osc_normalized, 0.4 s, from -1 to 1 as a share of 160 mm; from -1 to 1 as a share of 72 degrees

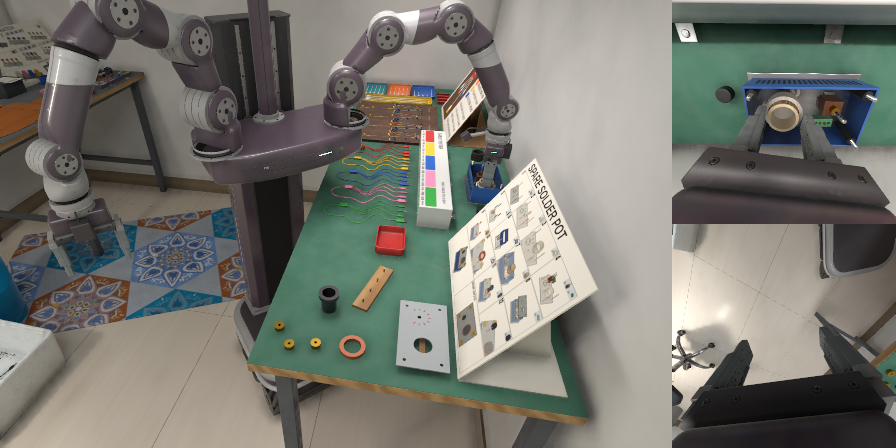R 238 -499 940, 0 0 -100, 0 100 0, 94. L 300 551 867, 1 0 -100, -64 77 0, 49. Base. Camera 1022 -396 1482, -70 40 -58, 50 87 0

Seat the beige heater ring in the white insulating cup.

[0.000, 0.000, 0.000, 0.000, 0.000, 0.000, -1.00, 0.004, 0.001, 0.002, -0.001, 0.002, -0.001, 0.08, 0.000, 0.000, 0.000]
